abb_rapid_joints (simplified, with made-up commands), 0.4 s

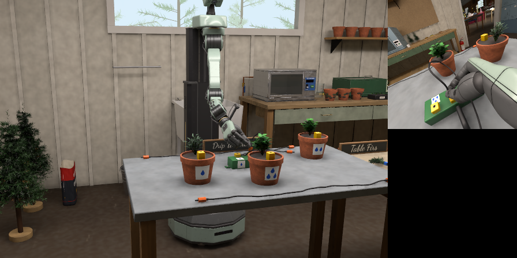R joints 21 30 59 35 -38 25, 840 -154 101, 54 59 -61, 72 -70 -4, 0, tips 21 44 150, 22 63 150, 8 53 77, -13 51 69. Torso joints 684. Base. Camera 2306 -1010 543, -91 36 -21, 36 93 0
MoveAbsJ [21.3,30.5,59.4,35.2,-38.2,25.2], v10, fine, tool0;
g_MoveTo 0.0;
Set_thumb [21.4,44.0,149.7];
Set_index [22.2,63.2,150.5];
Set_middle [8.0,53.1,77.5];
Set_ring [-13.3,50.8,69.3];
Set_torso [684.2];
Set_base [0.0,0.0,0.0];

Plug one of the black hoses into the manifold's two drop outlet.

MoveAbsJ [21.1,30.5,59.4,35.2,-38.3,25.3], v20, fine, tool0;
g_MoveTo 13.7;
Set_thumb [19.5,33.7,148.5];
Set_index [20.2,79.9,149.6];
Set_middle [8.0,52.3,86.8];
Set_ring [-13.2,48.7,78.7];
Set_base [-0.1,0.0,0.0];
